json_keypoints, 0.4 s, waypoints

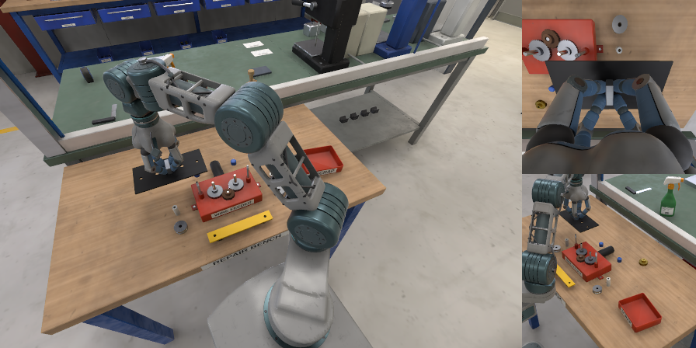R 551 142 178, 0 0 -100, 77 64 -1, 17, tips 0 -16 156, 19 0 157, 0 19 156, -17 0 156. Base. Camera 8 125 689, 56 -31 -76, -48 -87 0
{"arm": {"points": [551.1, 142.1, 298.1, 536.6, 129.9, 178.2, 564.7, 153.4, 178.0], "thumb": [0.0, -16.5, 156.4], "index": [19.3, 0.0, 156.7], "middle": [0.0, 19.2, 156.5], "ring": [-16.8, 0.0, 156.2]}, "base": [0.0, 0.0, 0.000]}

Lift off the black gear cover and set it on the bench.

{"arm": {"points": [582.5, 210.8, 293.2, 574.4, 203.6, 173.2, 591.2, 217.7, 173.2], "thumb": [0.0, 7.0, 142.3], "index": [-15.9, 0.0, 133.7], "middle": [-2.0, -15.8, 133.5], "ring": [14.2, 0.0, 135.2]}, "base": [0.1, 0.0, 0.000]}
